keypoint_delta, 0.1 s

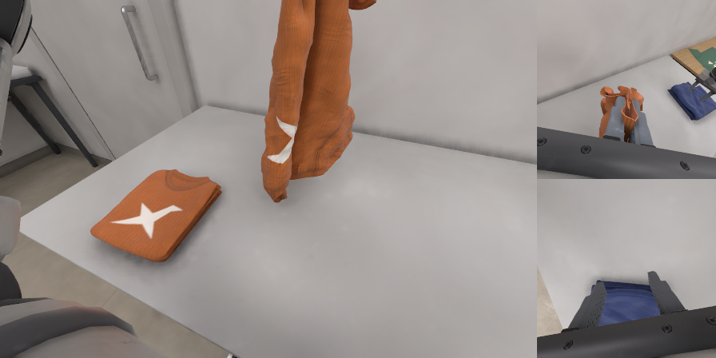R 498 154 159, 0 100 0, 24 0 97, 59. L 76 -86 389, 81 49 32, 39 -3 -92, 7. Base. Head 22 42. Camera 1196, 0 67 74, 100 0 0

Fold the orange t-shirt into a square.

R500500500 L521470471504482515507481507 B500500500 E499500
